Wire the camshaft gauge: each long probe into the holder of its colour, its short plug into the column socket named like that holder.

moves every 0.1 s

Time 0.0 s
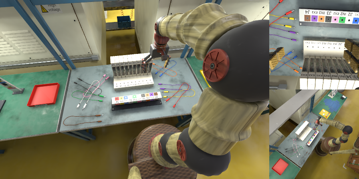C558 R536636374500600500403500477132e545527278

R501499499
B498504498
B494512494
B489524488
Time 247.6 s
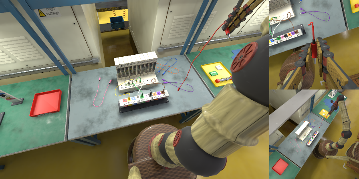C558 R602562368501600509600500495012e555527275

hold
hold
hold
hold
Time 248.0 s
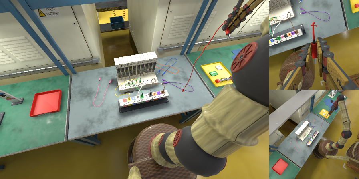C558 R602562368501600509600500495012e555527275

hold
hold
hold
hold
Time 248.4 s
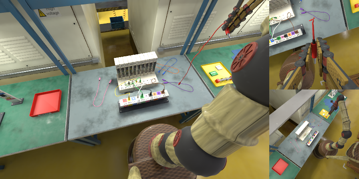C558 R602562368501600509600500495012e555527275

hold
hold
hold
hold
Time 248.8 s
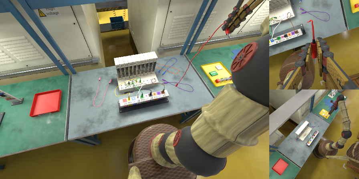C558 R602562368501600509600500495012e555527275

hold
hold
hold
hold
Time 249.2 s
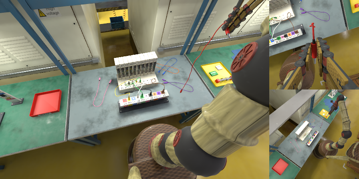C558 R602562368501600509600500495012e555527275

hold
hold
hold
hold
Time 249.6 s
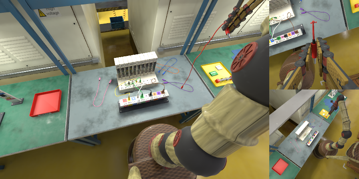C558 R602562368501600509600500495012e555527275

hold
hold
hold
hold
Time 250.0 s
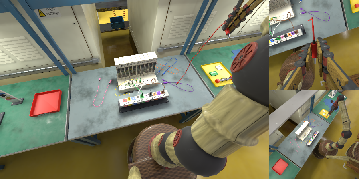C558 R602562368501600509600500495012e555527275

hold
hold
hold
hold
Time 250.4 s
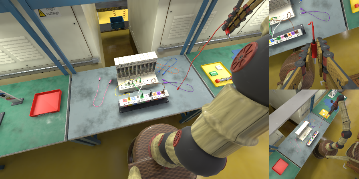C558 R602562368501600509600500495012e555527275

hold
R493489496506493500500
R486478494513486500500
R480465491518480501500
